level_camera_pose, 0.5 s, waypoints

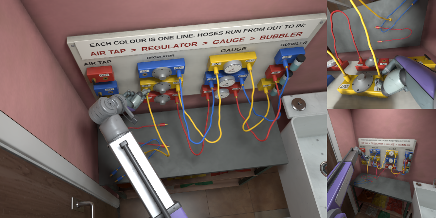R -64 938 476, 64 14 76, -17 98 -3, 0, tips 21 41 120, 17 62 122, 7 33 70, -8 29 64, -17 31 56. Base. Camera 1277, 0 92 40, 100 0 0
R484734369564514576483598497000t500500500i500500500m500500500r500500500l500500500 B500500500

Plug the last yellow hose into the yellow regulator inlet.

R484733371564513576483598498001t499530482i507459479r500500499l500500501
